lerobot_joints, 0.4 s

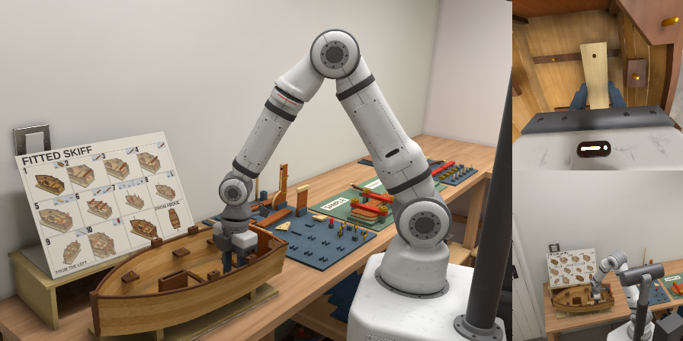R joints -12 27 126 -1 27 -53, 467 84 81, 0 0 -100, -91 41 0, 37. Torso joints 528. Camera 46 1097 698, 33 -89 -30, -93 -36 4
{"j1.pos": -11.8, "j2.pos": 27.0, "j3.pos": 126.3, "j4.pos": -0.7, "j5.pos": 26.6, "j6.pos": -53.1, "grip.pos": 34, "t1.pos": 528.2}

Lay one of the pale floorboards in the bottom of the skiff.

{"j1.pos": -11.8, "j2.pos": 27.9, "j3.pos": 126.4, "j4.pos": -0.6, "j5.pos": 25.6, "j6.pos": -53.1, "grip.pos": 0, "t1.pos": 528.1}
